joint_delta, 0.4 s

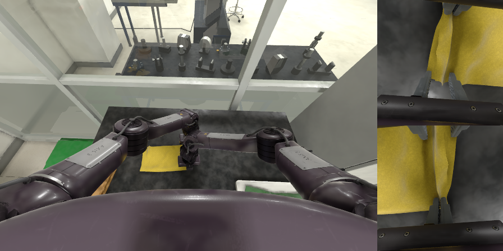R joints 50 10 -101 70 -57 -31 141, 356 -2 815, 0 1 -100, 7 -100 -1, 2. L joints 55 -8 -102 32 -59 -14 -46, 476 -2 818, -1 4 -100, -7 100 4, 34. Torso joints 926. Base. Head 0 58. Camera 125 -1 1622, 53 0 -85, 0 -100 0

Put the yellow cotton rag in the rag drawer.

R498499498496504502496499 L498499499496503501497500 B500500500
